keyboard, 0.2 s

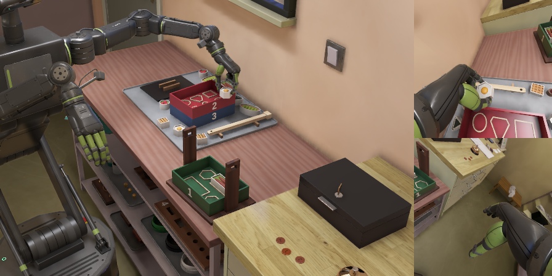R -308 834 1252, 0 100 0, 65 0 -76, 96, tips 15 -12 123, 21 106 124, 4 106 125, -13 107 122, -28 104 102. L 77 953 1848, -12 96 -25, -90 0 43, 23, tips 15 -21 124, 15 -73 125, 6 -45 63, -10 -43 55, -22 -42 51. Base. Camera 1108, 0 54 84, 100 0 0

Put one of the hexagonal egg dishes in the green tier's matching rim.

L> a3 f5 s47 e8 x15
